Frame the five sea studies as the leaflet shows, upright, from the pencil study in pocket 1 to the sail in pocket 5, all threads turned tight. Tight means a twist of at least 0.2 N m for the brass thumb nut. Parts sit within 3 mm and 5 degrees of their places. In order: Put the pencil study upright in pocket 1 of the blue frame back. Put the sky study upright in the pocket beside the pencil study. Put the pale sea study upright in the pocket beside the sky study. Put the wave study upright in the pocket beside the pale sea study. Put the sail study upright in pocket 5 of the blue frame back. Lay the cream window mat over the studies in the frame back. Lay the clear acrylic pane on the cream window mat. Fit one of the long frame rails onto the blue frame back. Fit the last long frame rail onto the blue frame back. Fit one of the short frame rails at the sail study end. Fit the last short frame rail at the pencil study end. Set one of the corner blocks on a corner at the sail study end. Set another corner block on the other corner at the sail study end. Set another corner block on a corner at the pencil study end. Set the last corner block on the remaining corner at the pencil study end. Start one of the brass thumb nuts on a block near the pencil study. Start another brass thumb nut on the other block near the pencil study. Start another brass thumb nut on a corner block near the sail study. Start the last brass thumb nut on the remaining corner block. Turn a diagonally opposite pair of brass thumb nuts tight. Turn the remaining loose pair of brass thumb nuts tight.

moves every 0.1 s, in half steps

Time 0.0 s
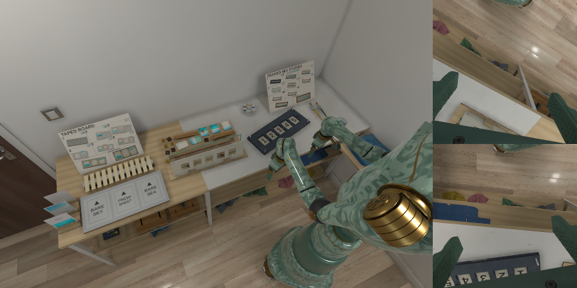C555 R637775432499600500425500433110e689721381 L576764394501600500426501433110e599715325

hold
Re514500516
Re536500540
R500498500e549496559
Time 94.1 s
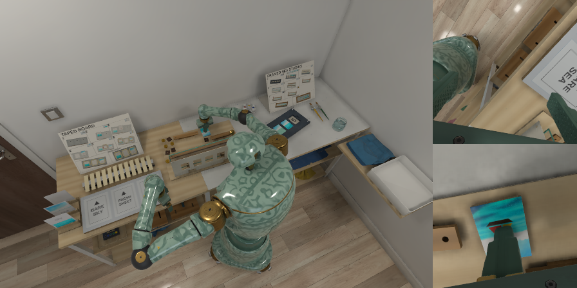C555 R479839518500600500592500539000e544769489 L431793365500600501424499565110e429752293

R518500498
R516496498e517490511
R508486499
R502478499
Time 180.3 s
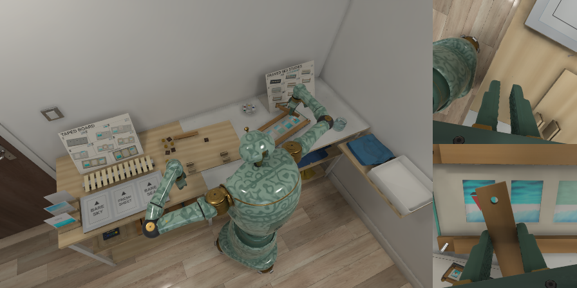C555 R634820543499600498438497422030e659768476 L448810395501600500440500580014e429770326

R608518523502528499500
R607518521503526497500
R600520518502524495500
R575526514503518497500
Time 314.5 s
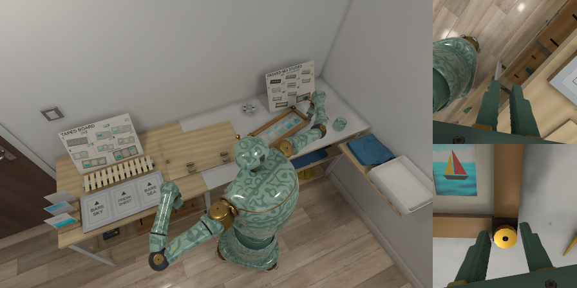C555 R669832540500600499562500579037e652780470 L445810365500600501424500565014e441770294

hold
hold
hold
R492476496500496500500
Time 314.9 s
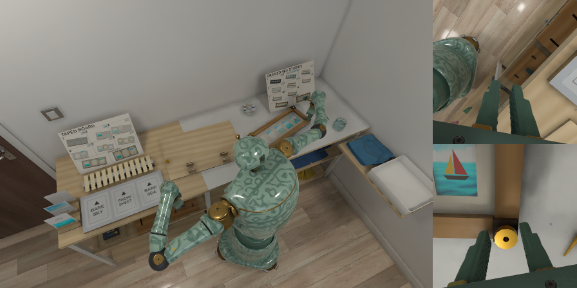C555 R669832540500600499561501579037e652780470 L445810366500600500424500565014e441770294

R476458492500488500500
R438466480500470500500
R399486468500452500500
R378494460501442502500
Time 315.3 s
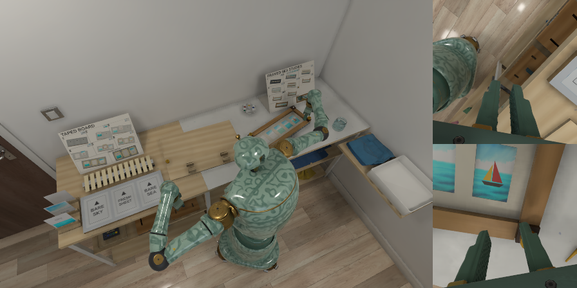C555 R657826536501600500544499590037e655781465 L445810366500600500424500565014e441770294

R370496457499438503500
R368496457497438503500
R372496456496438501500
R370496457498438501500e494500513
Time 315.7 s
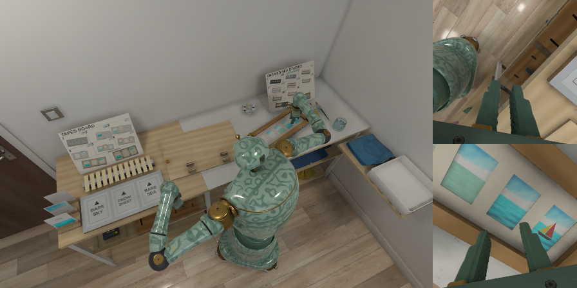C555 R630825528501600500501500600037e657781462 L445810366500600500424500565014e441770294

R373496458499438503500e488504521
R371496459497438503500
R370494457497438503500
R372496456499438503500
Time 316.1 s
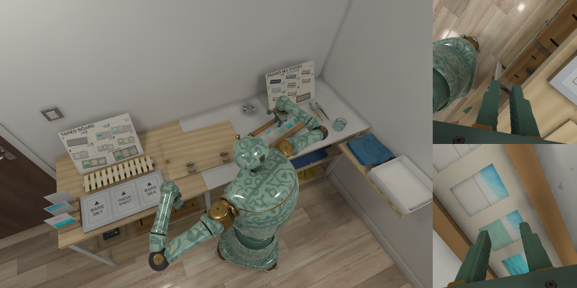C555 R604824519501600500458500591037e653780468 L445810366500600500424500565014e441770294

R372496456499440503500
R370496457498440501500
R371494459498438501500
R370494457499438503500
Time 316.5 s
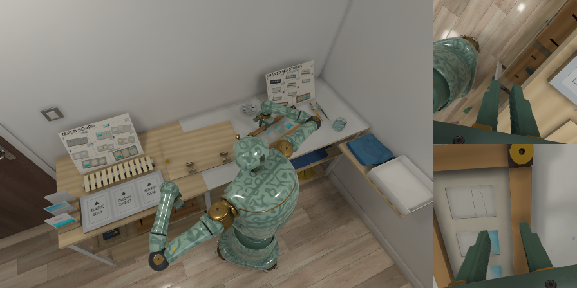C555 R577823511502600500423501564037e643773483 L445810366500600500424500565014e441770294

R370494457499438503500
R373494458499438503500
R380494460499442503500e394432559
R401496467499454503500e406438540 Le500496500
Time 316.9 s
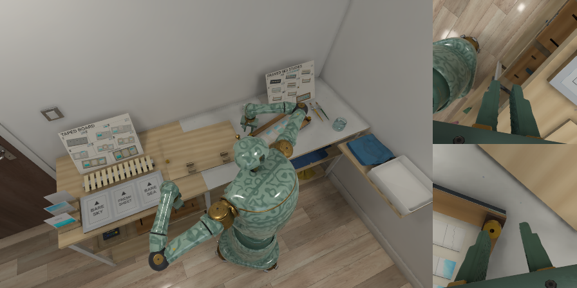C555 R554822504501600501405501531037e622760498 L445810366500600500424500565014e441770294

R430498476499466503500
R464498487499482503500
hold
R499498498
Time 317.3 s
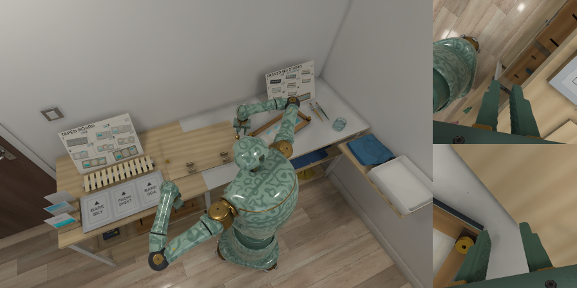C555 R542822500501600500401501511037e612754501 L445810366500600500424500565014e441770294

hold
hold
B503505506
B509514516
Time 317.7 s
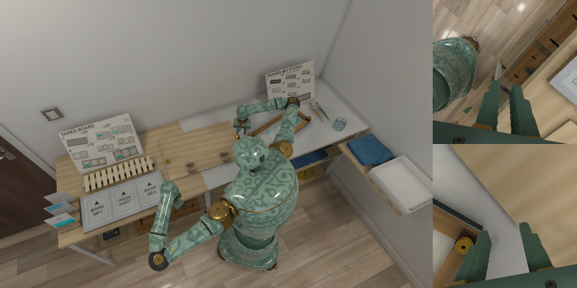C555 R541822500500600500401500511037e611754501 L445810365500600500424500565014e441770293

B515524526
B519531534
B521533537
B521533537
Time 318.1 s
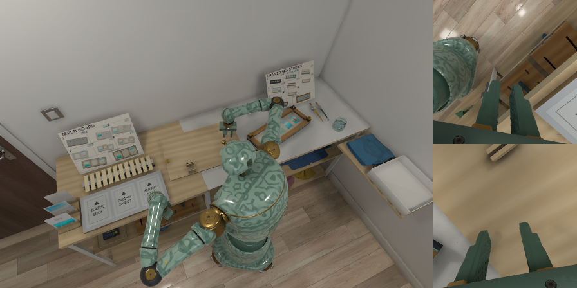C555 R515822493500600500400500501037e586754501 L432810350500600501418500557014e435770279

B518530533
B514523525
B508512513
hold
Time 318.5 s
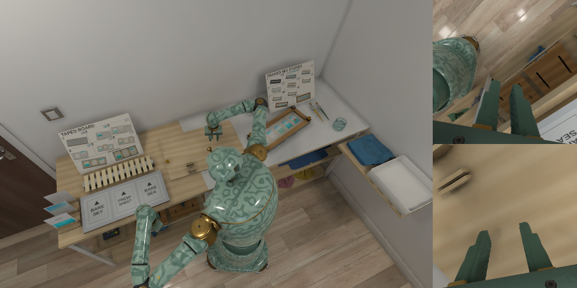C555 R495822485501600500400501494037e565754499 L422811337501600501414500551014e431770266

hold
hold
hold
R500502483482502515500
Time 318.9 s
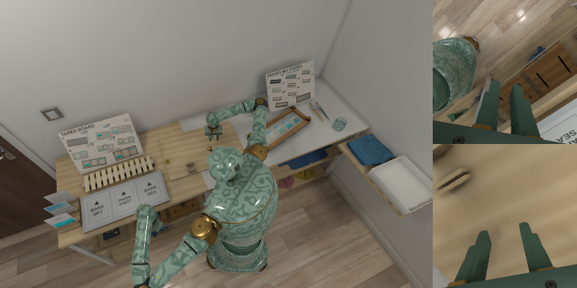C555 R495822486500600500400500494037e565754499 L423810337500600501414500551014e431770266

R504504469460506531500
R501502461445510547500
R489492464438514560500
R475476477442520571500
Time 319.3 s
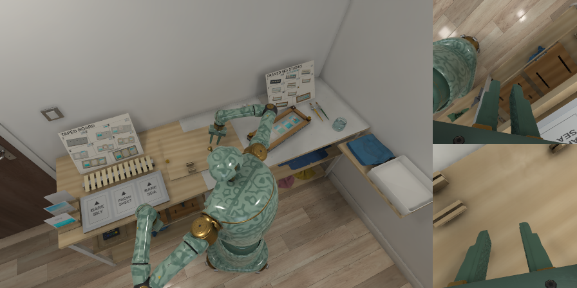C555 R495822479476593472403475502037e583765495 L423810337500600501414500551014e431770266

R462462494450526579500
R449452512457528583500e564556458
R440448521462528579500e531548474
R445462519473520554500e500532494
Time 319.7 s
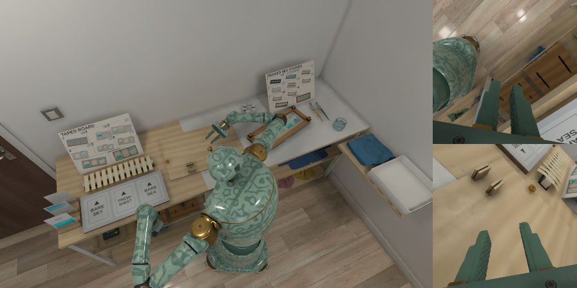C555 R485813479423546454437431536037e596776487 L423810337500600501414500551014e431770266

R458480508485508529500e482512509
R466488499491500516500e473512514
R468492499492500513500e478524510
R468490499492500513500e480538505
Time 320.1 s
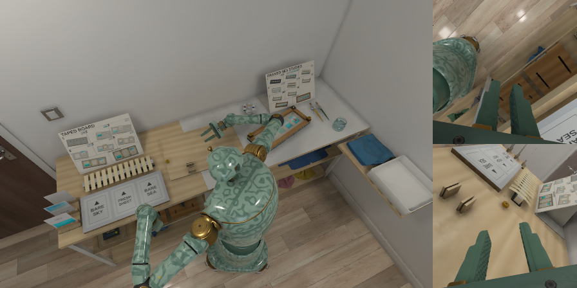C555 R476810480416528453450425544037e592779489 L423810337500600501414500551014e431770266

R469490496492498513500e479552501
R460490489491494510500e466564501
R446496479492488503500e442578504
R434500470495482498500e419578505
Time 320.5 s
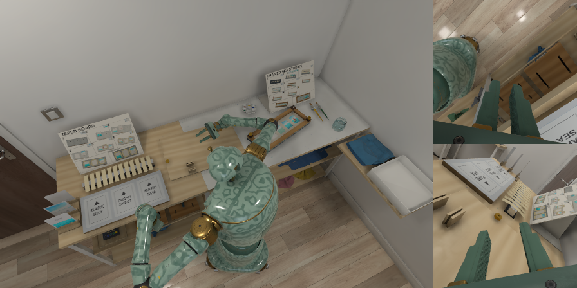C555 R468809477417520448453425546037e584792490 L423810337500600501414500551014e431770266

R423506462498476488500e396558513
R413512452502472476500e373534519
R410524449511472464500
R413534452518474454500
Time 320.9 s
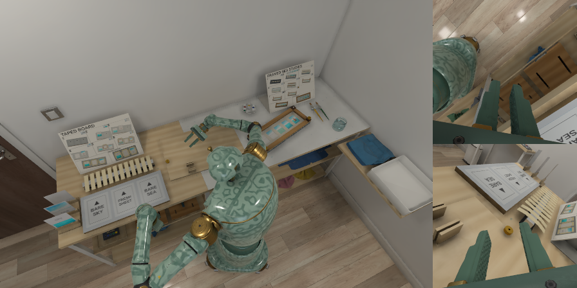C555 R452811469431529434437432537037e558801493 L423810337500600500414500551014e431770266

R416542455529482443500
R418546461539488435500
R420548465550498431500
R425544469559506433500
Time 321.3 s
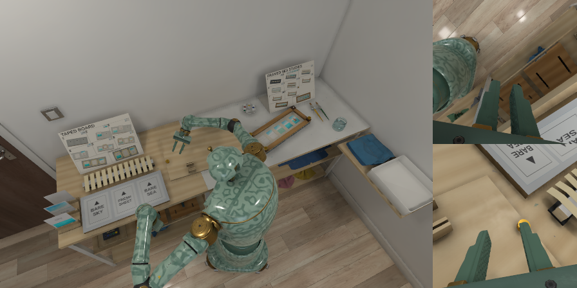C555 R432822459465572441407465512037e524791492 L423810337500600500414500551014e431770266

R432536469567514438500
R437524467574518446500
R449516469567518461500
R463514475553514477500
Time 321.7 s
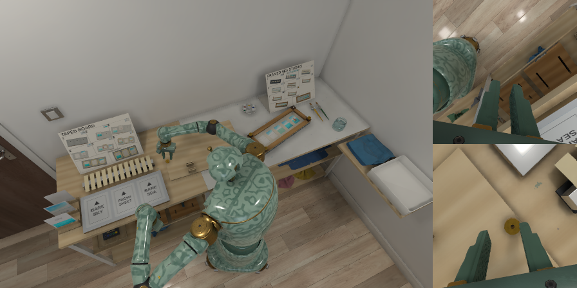C555 R420828453493598481401495513037e493775473 L423810337500600500414500551014e431770266

R482512485530510489500
R495506493513504495500
R501502497
hold
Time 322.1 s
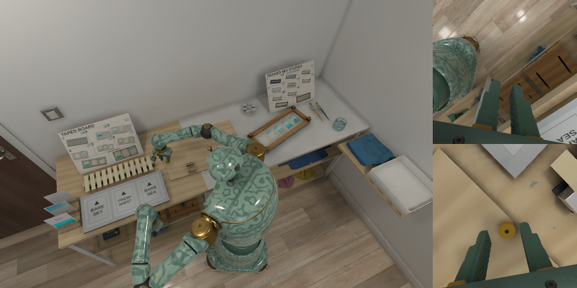C555 R416829450500600501402500518037e487773466 L423810337500600501414500551014e431770266

hold
hold
R503516509
R504534518
R505540521
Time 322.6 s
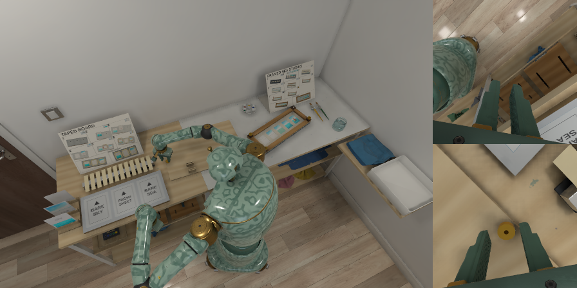C555 R417832451500600500402500518037e488775466 L423810337500600501414500551014e431770266

R506536517
R503532509
R501526504
R500520500
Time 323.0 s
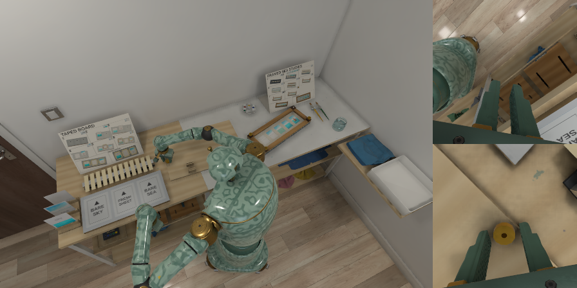C555 R417840455500600500402500518037e488779467 L423810337500600501414500551014e431770266

R502514499
hold
hold
hold
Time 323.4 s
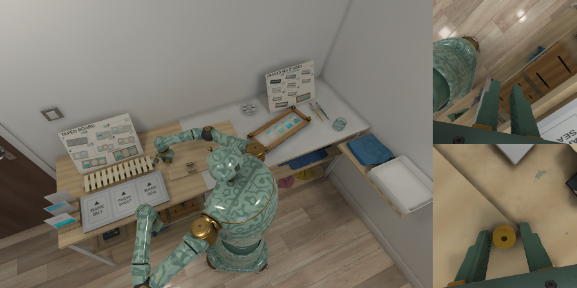C555 R417841455500600500402500518037e488780467 L423810337500600501414500551014e431770266

R502504499500500500463
hold
hold
hold
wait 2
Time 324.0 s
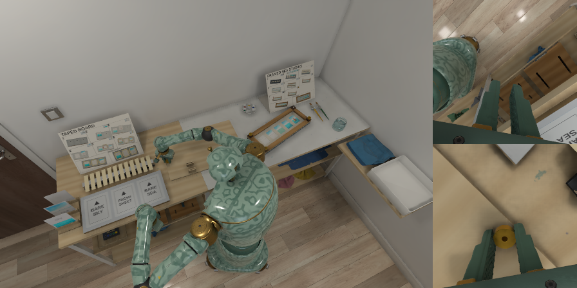C555 R417841454500600500402500518024e489780467 L423810337500600501414500551014e431770266

R505478502500490500500
R511454507500474500500
R526446519500442500500e523472534
R542456528499414498500
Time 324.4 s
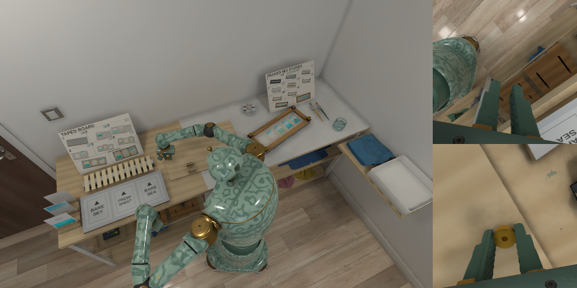C555 R421833457499600501401500488024e491776471 L423810337500600501414500551014e431770266

R551468537499398498500
R554476540499394498500
R555478542499394498500
R554478540499396498500
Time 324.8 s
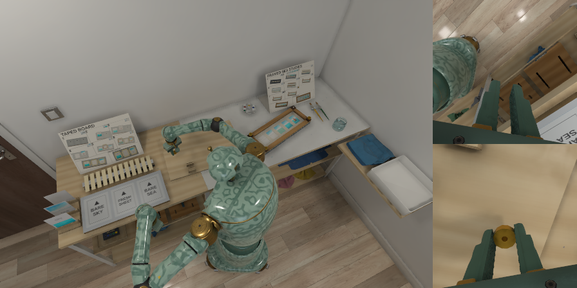C555 R432828465499600500436500423024e501777481 L423810337500600501414500551014e431770266

R557478541499394498500
R554480540499396498500
R546482533499414498500
R534486524499436498500
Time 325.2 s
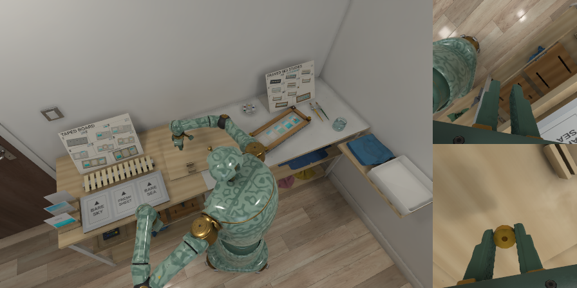C555 R442824473500600500498500400024e511779489 L423810337500600501414500551014e431770266

R520492514500464500500
R508496506500486500500
hold
hold
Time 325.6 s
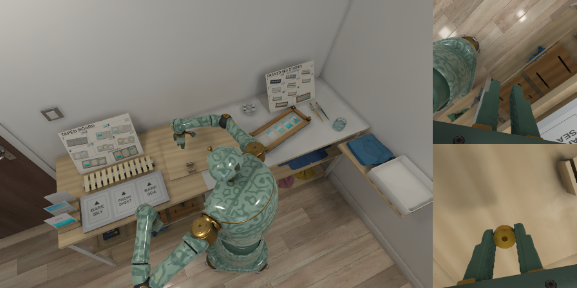C555 R443824474500600500509500400024e514779490 L423810337500600501414500551014e431770266

hold
B500499499
B496494490
B490485475
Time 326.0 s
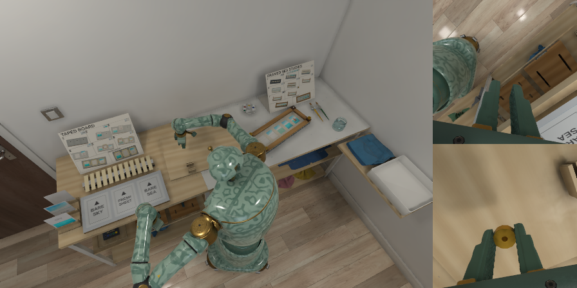C555 R447824476501600500507500400024e516779491 L423811340501600501415500553014e431770268

B482476457
B477469444
B473464436
B473463436
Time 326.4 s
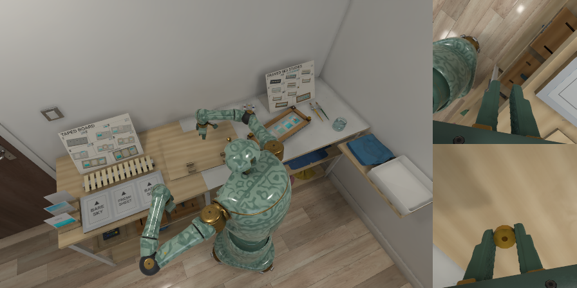C555 R478824493500600500493500400024e550779498 L436810362500600500423500564014e433770290

B475466440
B480472451
B486480466
B493490483
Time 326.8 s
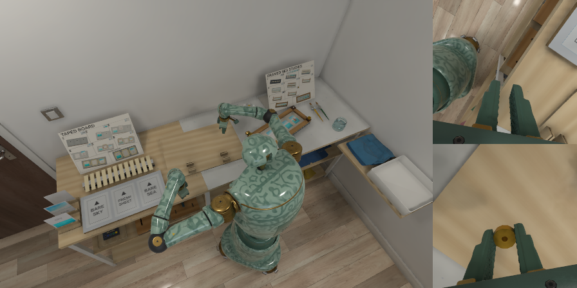C555 R513824506499600500478499402024e584779500 L452810382500600500433500575014e438770311

B498491486
B499482474
B498470457
B496460443
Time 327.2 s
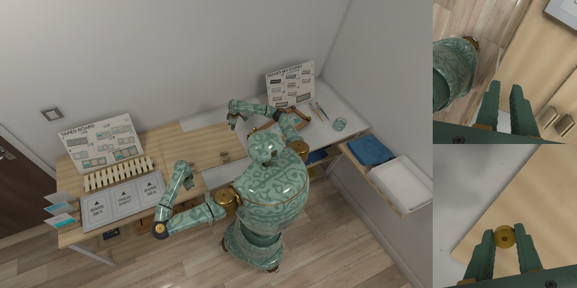C555 R534824516500600500469500405024e600779502 L461810398501600500441500581014e440770325

B496455437
B496456437
B496460442
B497467452
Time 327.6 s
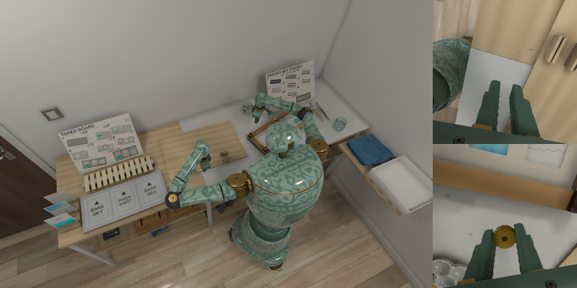C555 R571824528500600500454500411024e639779504 L481810423501600500454500589014e450770359

B499479470
hold
hold
hold
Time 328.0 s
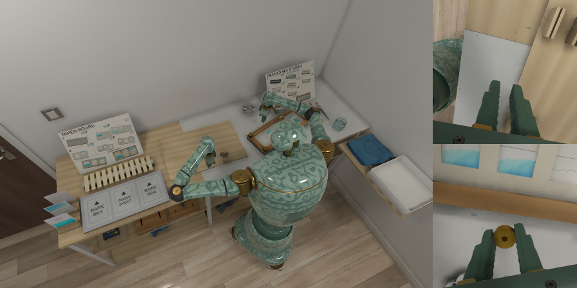C555 R583824531500600500450500414024e651779503 L488811431501600500459500591014e454770368

hold
hold
hold
hold
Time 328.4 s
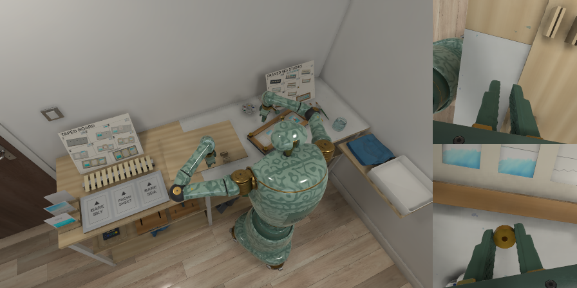C555 R584824531500600500450500414024e651779503 L488810431501600500459500591014e454770368

hold
hold
R510474503500484500500
R520446508500466500500
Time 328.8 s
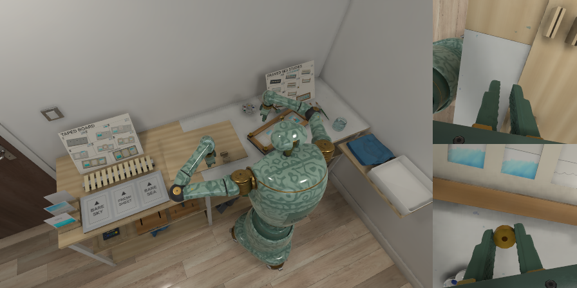C555 R584822531500600500453500412024e651778503 L488810431501600500459500591014e454770368

R533416514500446500500
R543398519500432500500
R550394522500424500500
R561400529500420500500e527444497
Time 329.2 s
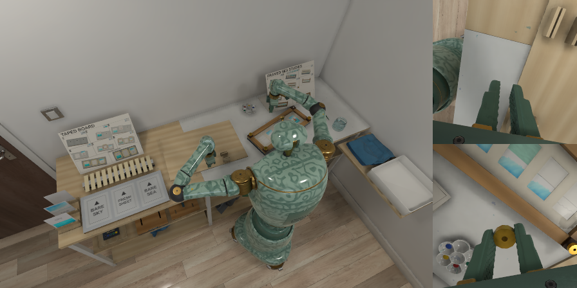C555 R593803535499600500498500400024e655769504 L488810431501600500459500591014e454770368

R582434539500418500500e543456491
R601470547500420500500e557478486
R614492553502420499500e559494486
R617498554502422499500e557502482
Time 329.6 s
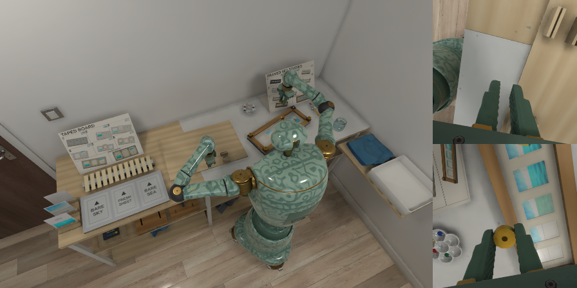C555 R615794546500600500559500420024e666763501 L488810431501600500459500591014e454770368

R616498552502422499500e546504486
R614500551502422499500e538504487
R614510551502418499500
R607526549502414499500e519524493
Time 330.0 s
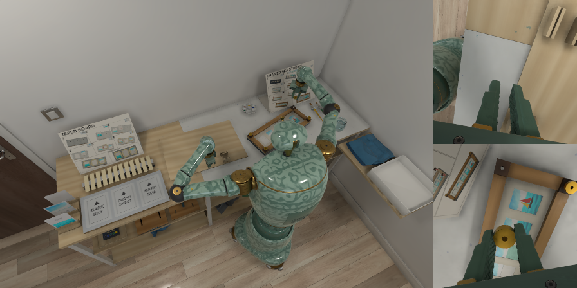C555 R639795557499600500594501465024e674765498 L488810431501600500459500591014e454770368

R579564538502412499500e514548493
R548598523502410499500e510568492
R526614512501416497500
R515614505502426499500
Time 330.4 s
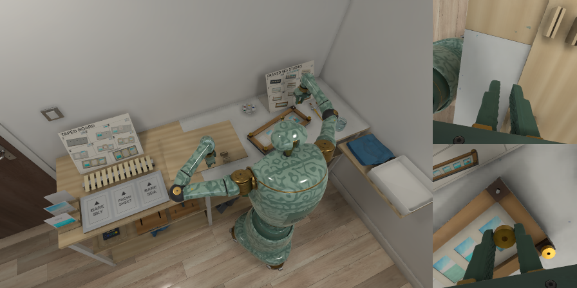C555 R649815561500600499597500526024e676776497 L488810431501600500459500591014e454770368

R507594502502446499500
R503568501502466499500
R500534500502484499500
hold
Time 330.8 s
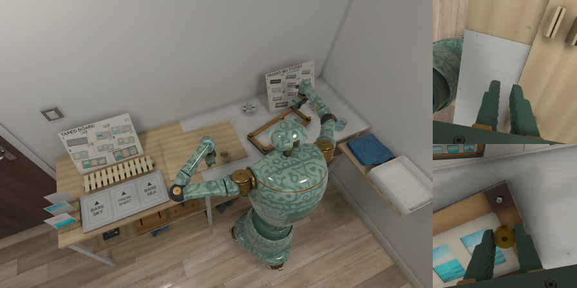C555 R650827562500600500589500546024e676785495 L488810431501600500459500591014e454770368

R499500498
hold
R498500501
R494502513
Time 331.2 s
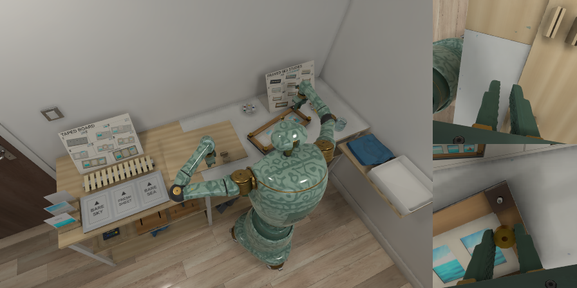C555 R649827562500600500589500546024e676785495 L488810431501600500459500591014e454770368

R490504525
R485504531
R485504531
R488506526
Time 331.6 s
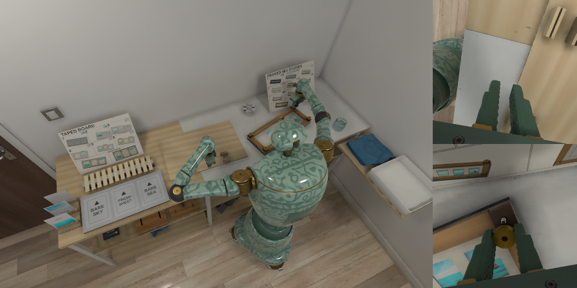C555 R647828568500600500589500546024e667784499 L488810431501600500459500591014e454770368

R491506518
hold
R499500503501500502500
hold
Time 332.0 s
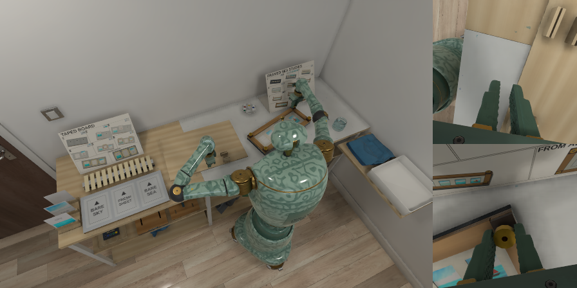C555 R646829570499600500589501546024e664784500 L488810431501600500459500591014e454770368

hold
R500502500
R501506502
R501508502
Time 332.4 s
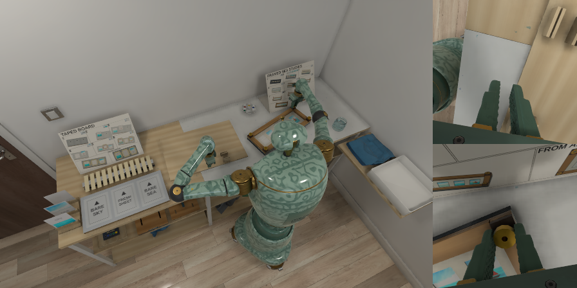C555 R646830570499600500589501546024e663784500 L488810431501600500459500591014e454770368

R500508500
hold
hold
R502502499500546500500
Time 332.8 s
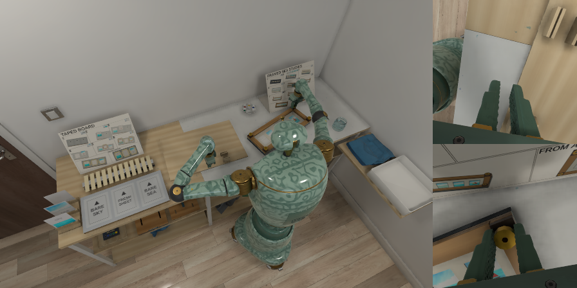C555 R646831571499600500590501543024e663784500 L488810431501600500459500591014e454770368

R502502499500592500500
R502502499500612500500
R499502498500616500500
R499502498500618500500
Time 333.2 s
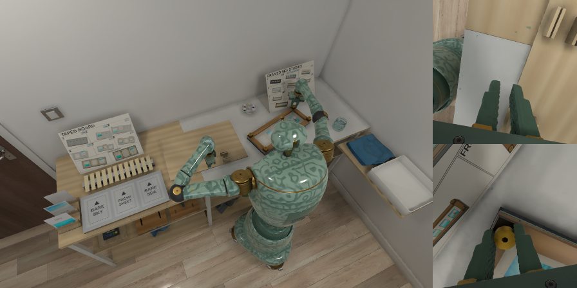C555 R646831571499600501594501466024e663784500 L488810431501600500459500591014e454770368

R499502498498616501500
R499502498498616501500
R499502498500614500500
R499502498500616500500
